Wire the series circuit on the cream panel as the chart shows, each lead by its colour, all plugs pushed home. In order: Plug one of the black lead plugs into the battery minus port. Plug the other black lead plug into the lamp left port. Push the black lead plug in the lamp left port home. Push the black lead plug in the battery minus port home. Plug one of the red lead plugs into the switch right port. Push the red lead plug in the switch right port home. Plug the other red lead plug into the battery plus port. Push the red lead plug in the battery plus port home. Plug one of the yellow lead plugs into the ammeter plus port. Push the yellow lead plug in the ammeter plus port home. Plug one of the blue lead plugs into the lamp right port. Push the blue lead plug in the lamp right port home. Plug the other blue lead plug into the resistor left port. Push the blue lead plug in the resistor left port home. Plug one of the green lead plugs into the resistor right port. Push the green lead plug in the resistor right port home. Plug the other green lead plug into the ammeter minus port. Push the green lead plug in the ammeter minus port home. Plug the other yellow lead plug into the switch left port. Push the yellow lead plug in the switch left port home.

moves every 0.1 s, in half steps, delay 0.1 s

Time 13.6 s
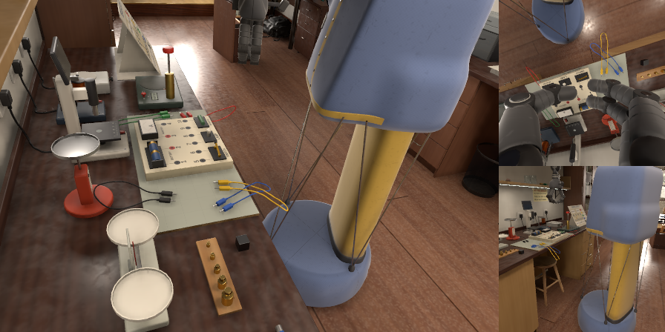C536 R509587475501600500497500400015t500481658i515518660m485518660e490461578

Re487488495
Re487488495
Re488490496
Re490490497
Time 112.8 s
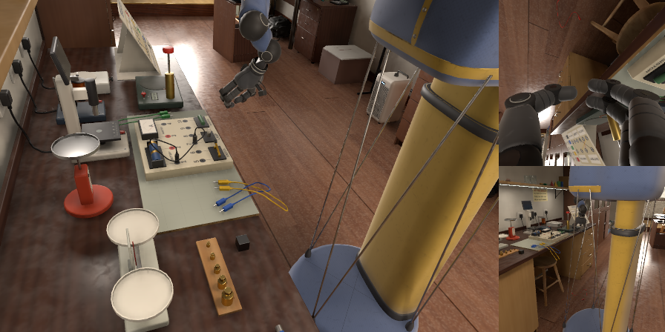C536 R502658554459588526431489428014t500481658i515518660m485518660e520518625

R527516499495470489500
R523518502493470491500e564464553
R521518502493470491500e558470546
R519522503493466491500
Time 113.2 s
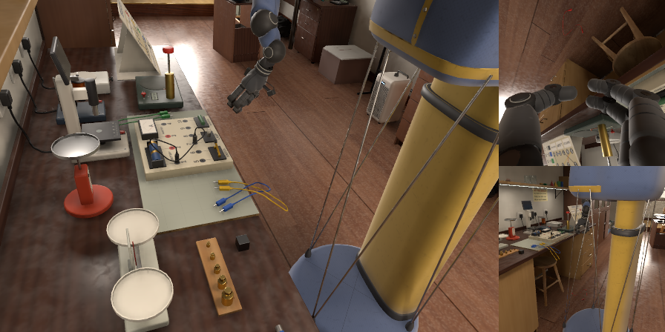C536 R508662554462591516447493416014t500481658i515518660m485518660e531513635

R520532505493458490500
R517538508492454492500
R513542511490450494500
R510554512488440495500e535492521
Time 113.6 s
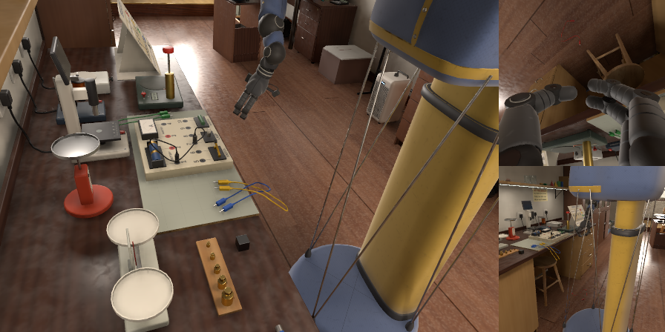C536 R512671555466594501475492404014t500481658i515518660m485518660e540511640

R508564514487432497500e520498511
R507572517486424502500t500499500e507506502
R508578521483422507500e496520493
R509582526480422512500
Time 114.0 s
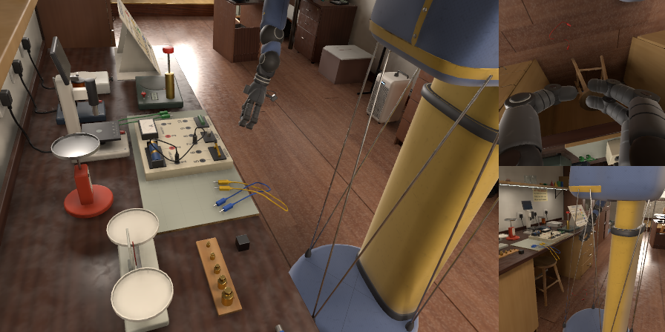C536 R514686558473593476526483405015t500480658i515518660m485518660e540513640

R511588532480424516500
R513592540481428520500
R517596547481438522500e465578456
R518582543488460516500e487578466
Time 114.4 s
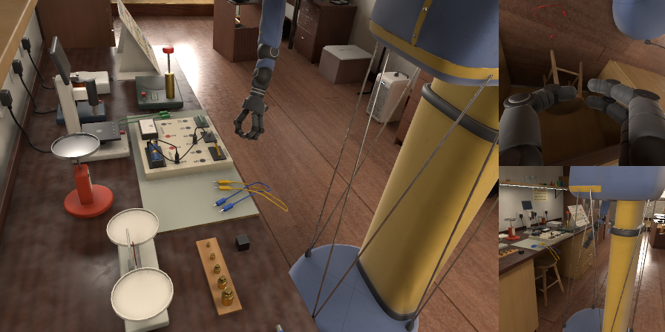C536 R517706565482586452570477433015t500480658i515518660m485518660e535524634

R513562532e515564487
R510532520e523538500
R506510507501500502500
hold
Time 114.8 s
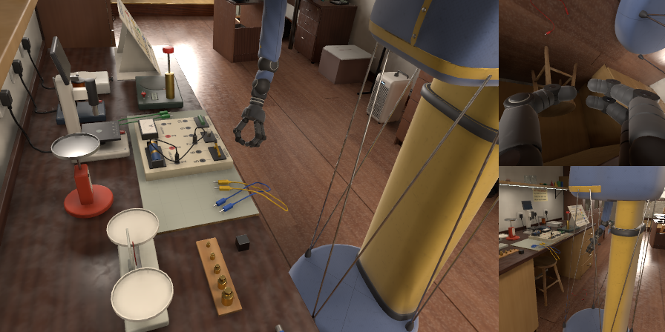C536 R519715569483584448576477439015t500480658i515518660m485518660e538532633

hold
hold
hold
R501498502
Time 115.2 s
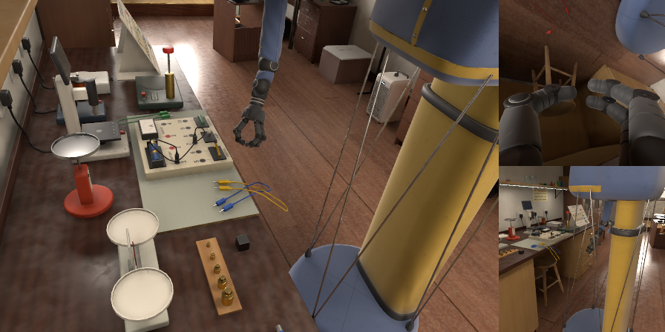C536 R519715569483584448576478439015t500480658i515518660m485518660e537533633

hold
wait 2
R502498499
R502502499e499510498
R502508499e499516498
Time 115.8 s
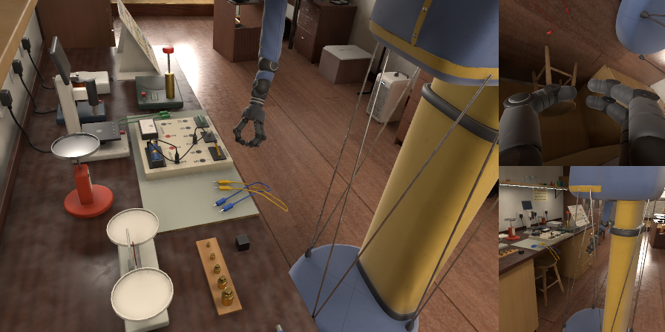C536 R518715570482584448576478439015t500480658i515518660m485518660e537533633

R502516499e499524498
R500522500e499530498
R502530499e499538498
R502536499e499542498
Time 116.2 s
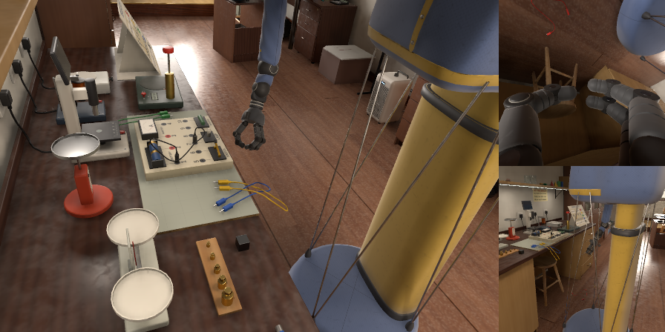C536 R518720570483584448576478439015t500480658i515518660m485518660e537536633

R502540499e499548496
R499546498e496554493
R501548498e496554493
R501544498e499552496
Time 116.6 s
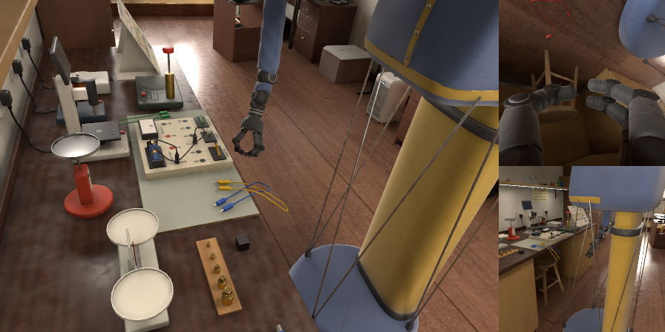C536 R518731570483584448576478439015t500480658i515518660m485518660e537548632

R502540499e499548498
R502540499e499548498
R501542498e499550496
R501538498e499546498
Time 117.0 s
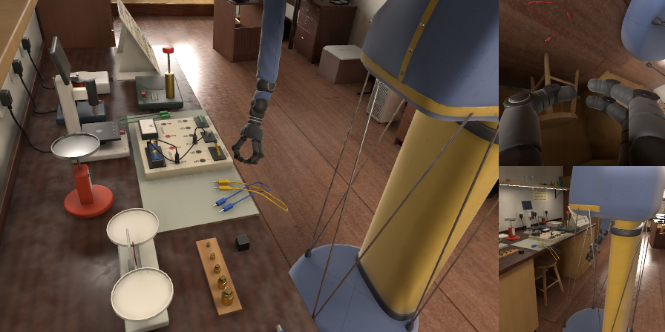C536 R519740570483584448576478439015t500480658i515518660m485518660e537558632

R499538498e499546498
R500538500e500546500
R502544499e499552496
R502542499e499550496
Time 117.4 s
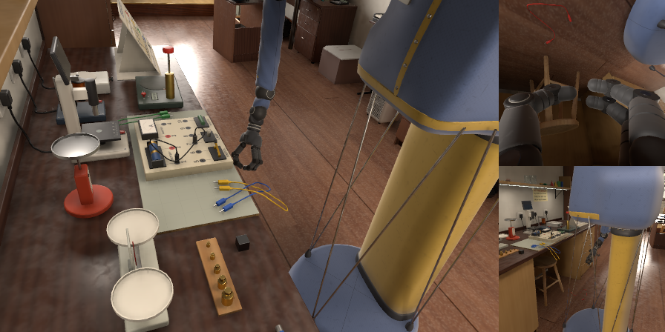C536 R518749570483584448576478439015t500480658i515518660m485518660e537567632

R502538499e499546498
R500536500e500544500
R499540498e499548498
R501540498e499548496
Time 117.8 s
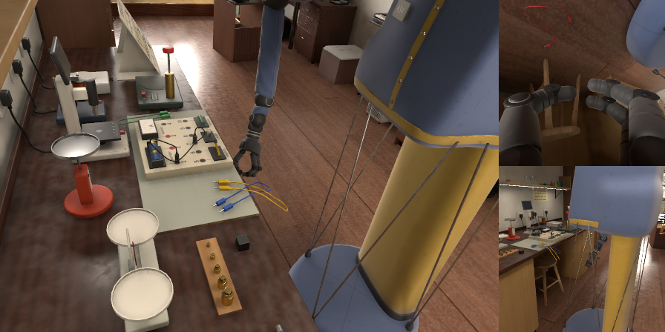C536 R518758570482584448576478439015t500480658i515518660m485518660e537576632

R502540499e499548496
R500538500e499546498
R500538500e499546498
R502538499e499546498
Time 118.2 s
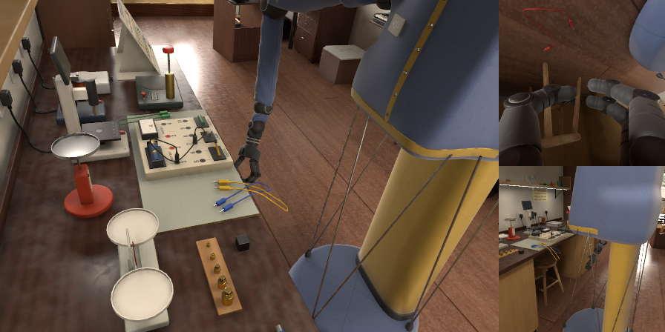C536 R518767570483584448576478439015t500480658i515518660m485518660e537584632

R502538499e499546498
R501538498e499546498
R500540500e499548496
R500540500e499548496
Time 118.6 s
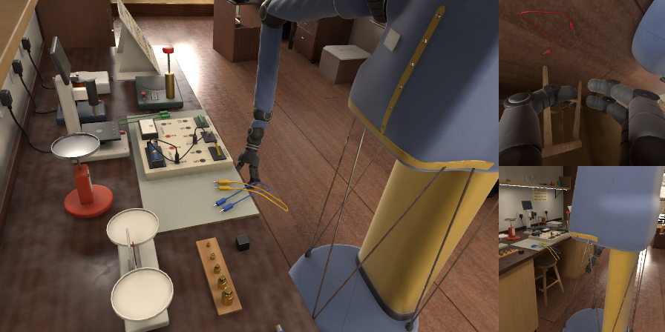C536 R519776570483584448576478439015t500480658i515518660m485518660e537593632

R500538500e499546496
R501532498e499542498
R501532498e499542498
R500534500e499542498
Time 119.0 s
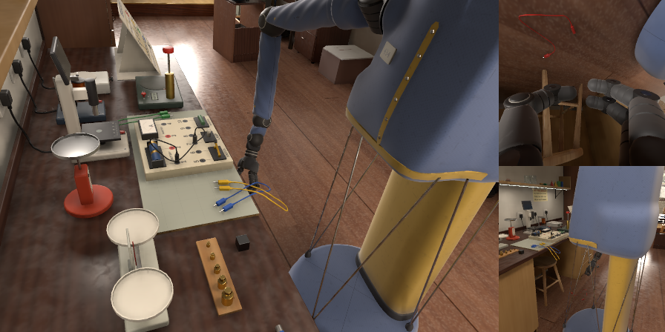C536 R519784570482584448576478439015t500480658i515518660m485518660e537601632

R500538500e497546497
R502540499e497548497
R502542499e499550496
R502538499e499546498
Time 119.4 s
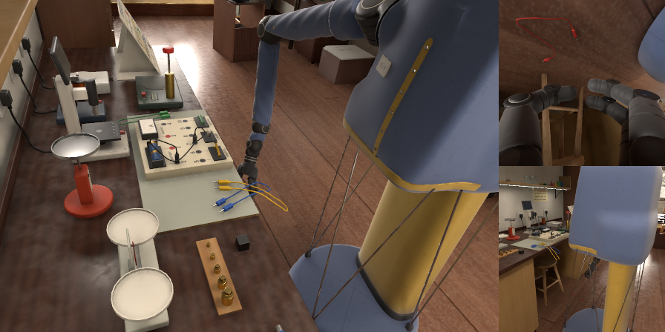C536 R518792570482584448576478439015t500480658i515518660m485518660e537610632

R502538499e499546498
R500538500e499548498
R500540500e499548498
R500542500e499550496
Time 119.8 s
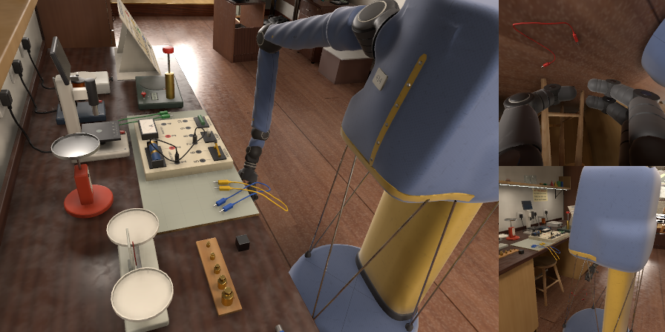C536 R518801570482584448576478439015t500480658i515518660m485518660e537619632

R502538499e499548498
R502536499e499546498
R499536498e499544498
R500532500e500542500
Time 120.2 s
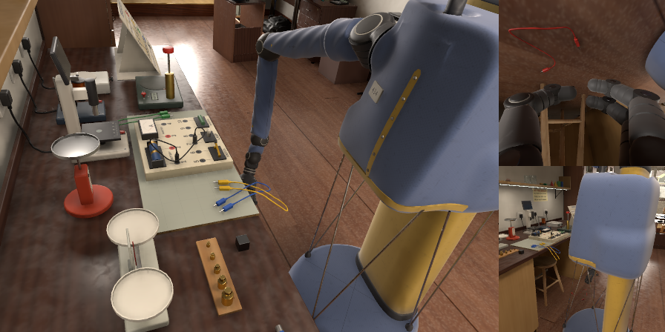C536 R518810570482584448576478439015t500480658i515518660m485518660e537627632

R500526500e501534502
R502518499e501528502
R500510500
R501504502
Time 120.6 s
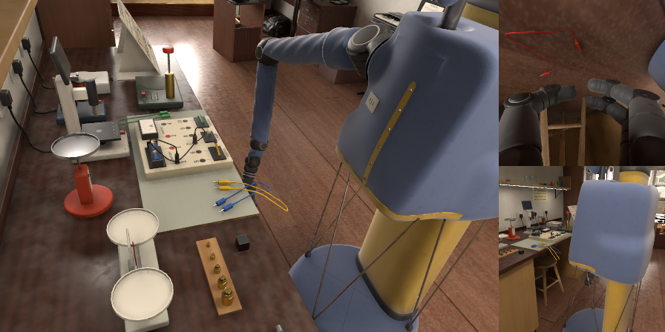C536 R519814570482584448576478439015t500480658i515518660m485518660e537631633

hold
hold
hold
R500526494e508536492
R500554485498498501500e516564483
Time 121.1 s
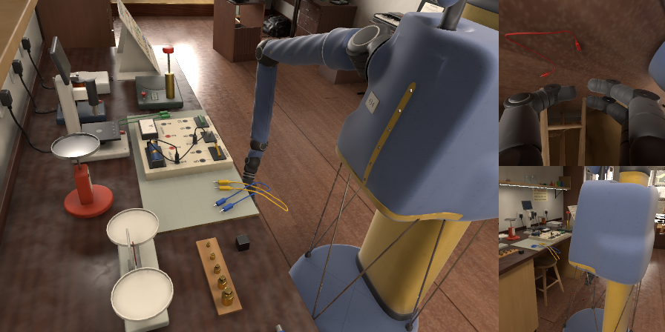C536 R518815570482584448576478439015t500480658i515518660m485518660e538634632

R503572481e518582474
R502572483497498503500e506582463
R503576482497498503500
R503582481497498503500
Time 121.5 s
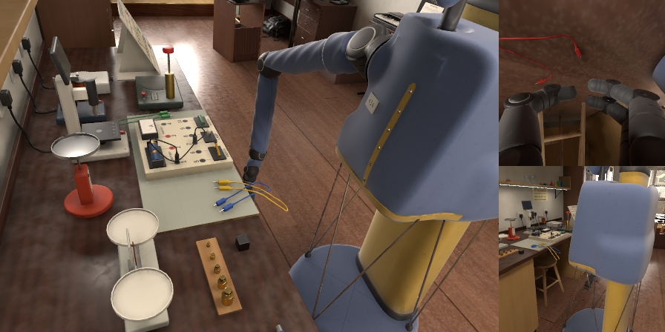C536 R519830566483582446577477441015t500480658i515518660m485518660e540650626

R503578481
R502566483499498502500
R501540489
hold
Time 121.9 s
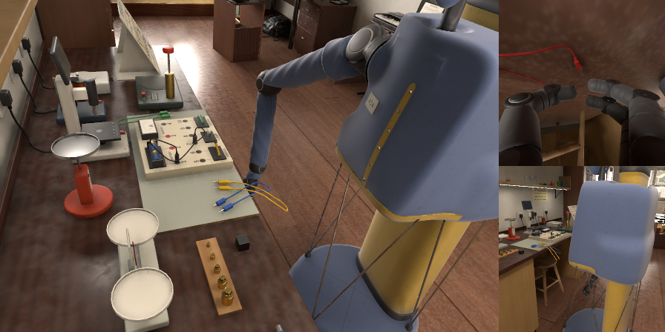C536 R519846562483581443578476442015t500480658i515518660m485518660e541665617

R501500502502502499500
hold
hold
R498514499
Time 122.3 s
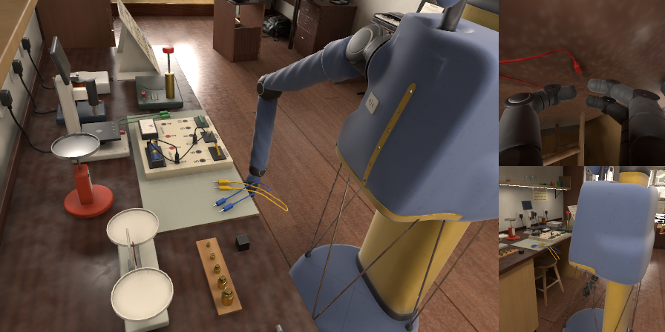C536 R519847562483581444578476442015t500480658i515518660m485518660e541665617

R496540495500502500500
R497554490500504500500e512562453
R499554490
R497542490502502501500
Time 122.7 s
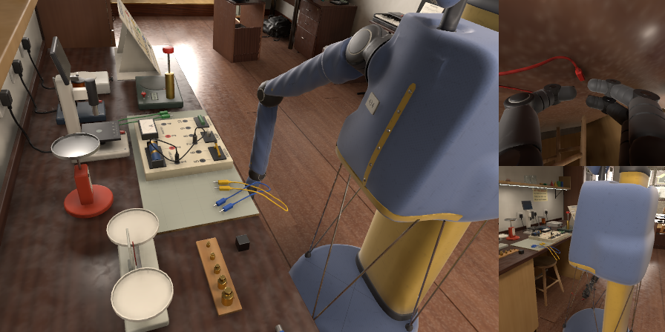C536 R519855561482581444577475441015t500480658i515518660m485518660e543675609

R499530490
R498514494
hold
R500500500
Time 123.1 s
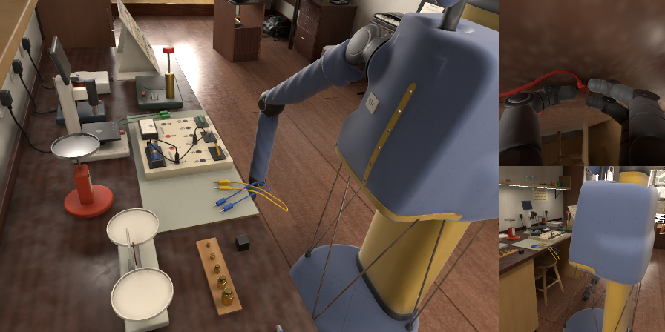C536 R518861560482581444577476440015t500480658i515518660m485518660e544679606

Rt500500501
Rt500502501i500499501m500498500
Rt500505500i500496500m500495500
R499502498t500505500
Rt500504500i500495500m500495500
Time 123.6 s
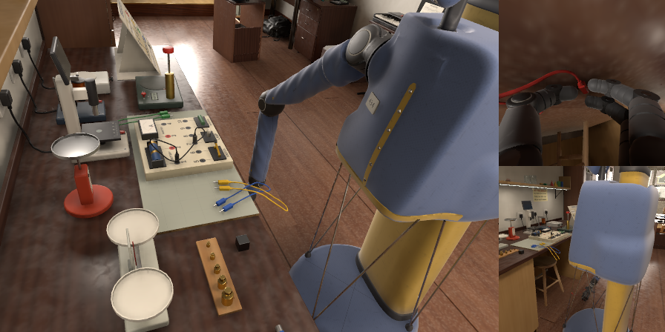C536 R518861559482581445576476440009t500484658i515518659m485514660e544679606

R500502500t500503500m500495500
Rt500503500m500495500
Rt500504500i500501501m500495500
Ri500501501
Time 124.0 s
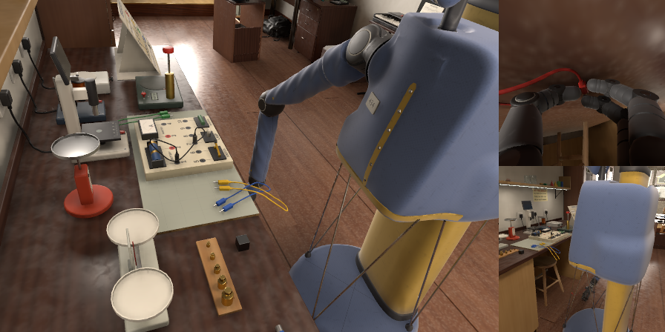C536 R518861559482581445576476440002t500488659i515517659m485509660e544679606

Rt500504500
Rt500502497i500496499m500497498
Rt500508494i500491497m500493495
Rt500512490i500486495m500489493
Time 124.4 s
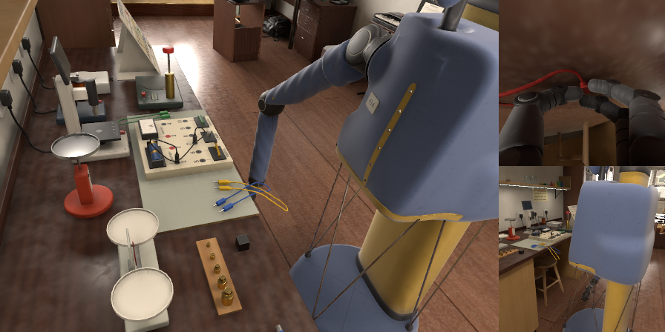C536 R518861559482581445576476440000t500490658i515518658m485505658e544679606

Rt500513491i500486495
R500494500t500513491i500485495m500492496
R500486500i500485494
R500476500t500514491
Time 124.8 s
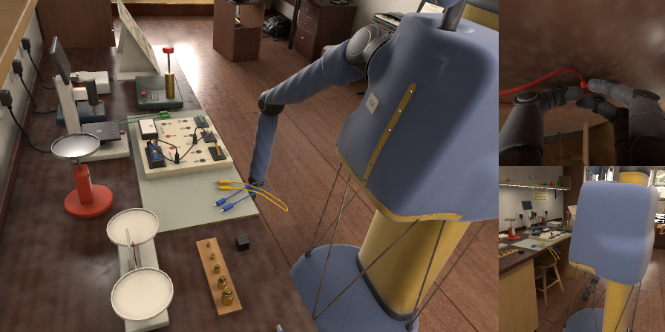C536 R518860559482581445576476440000t500491658i515518660m485501657e544678607

R500466500t500511493i500487494m500495497
R500452500t500507496i500490496m500498499
R500440500t500506497i500491497m500499500
R502452499t500506496e488464524
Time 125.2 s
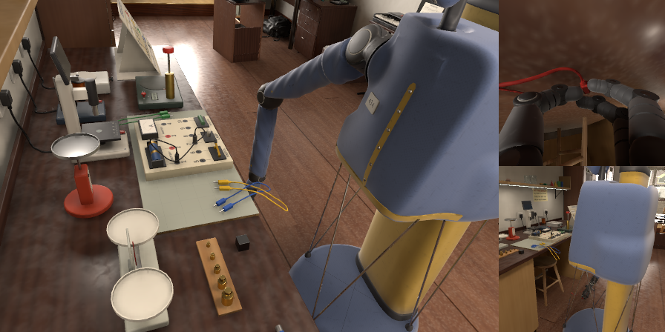C536 R518852560481581445576477440000t500490659i515517660m485502658e542669613

Rt500508495i500491496m500497498e491488505
Rt500509494i500490495
Rt500507495i500492496m500498498
hold
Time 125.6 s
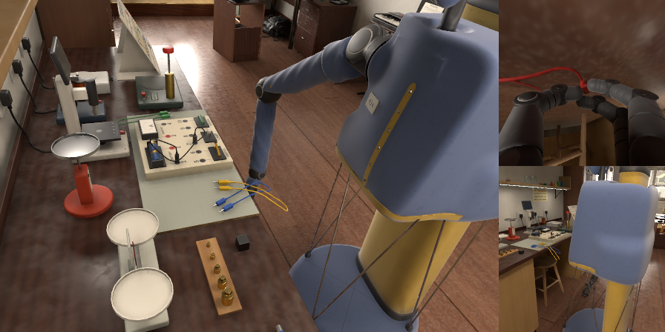C536 R518849559482581445577476440000t500490659i515517660m485502658e540667614

R500496500m500498499
R500492500t500507496
R500486500e503494497
R500480500e503488495
R500472500e502482493
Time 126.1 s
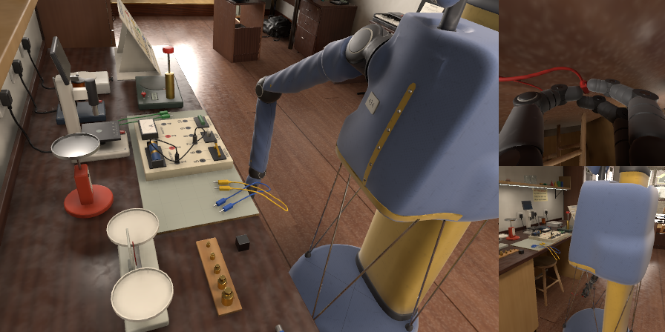C536 R518847559482581445577476440000t500490659i515517660m485502658e540665614

R500468500e501476496
R500460500e501468498
R500454500e501464498
R500448500e502456499
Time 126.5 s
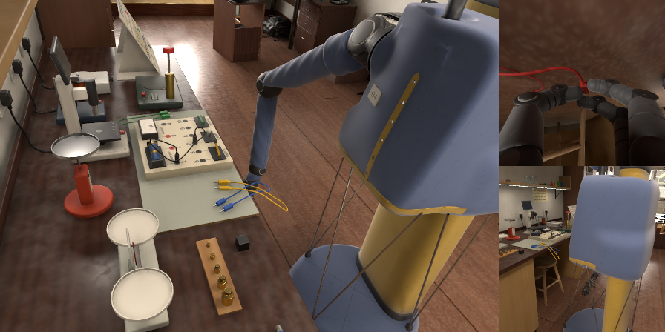C536 R518840559482581445577476440000t500490659i515517660m485502658e540657615

R500442500e501452502
R501446498e500456500
R500450500e499460498
R502456499e501464496
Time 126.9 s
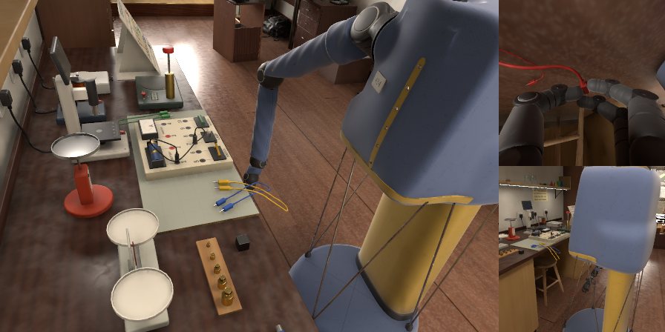C536 R518830559482581445577476440000t500490659i515517660m485502658e540647615

R500454500e503464497
R502454499e503464495
R500454500e501462496
R500452500e501462498
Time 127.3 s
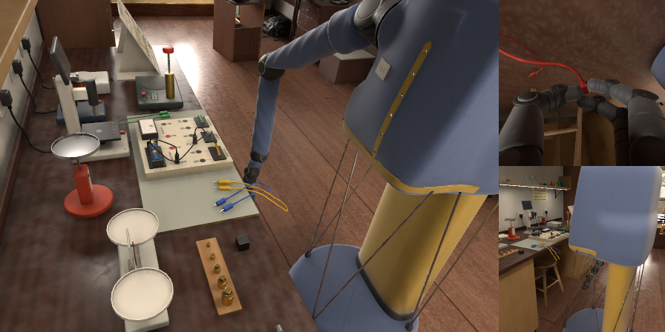C536 R518820560482581445577476440000t500490659i515517660m485502658e540638615

R500454500e501464496
R500454500e501462496
R499456498i500491496e503464495
R500452500e503462497
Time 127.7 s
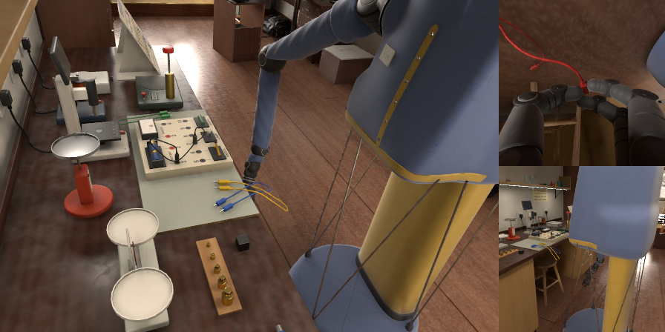C536 R518811559482581445577476440000t500490659i515517660m485502658e540628615

R502450499e501458498
R500450500e501460498
R500454500e501464496
R502454499e501462498
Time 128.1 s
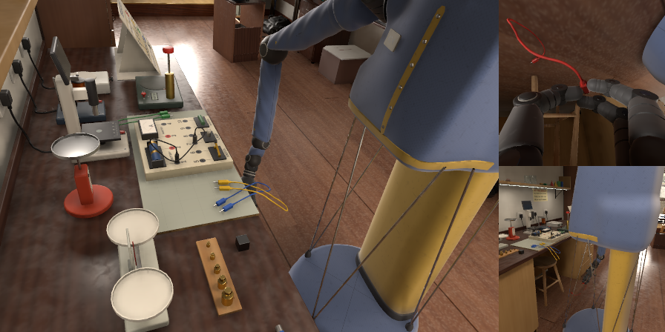C536 R518802560482581445577476440000t500490659i515517660m485502658e540619615

R501454498e501462498
R500454500e501462498
R500456500e501464496
R502456499e501466496
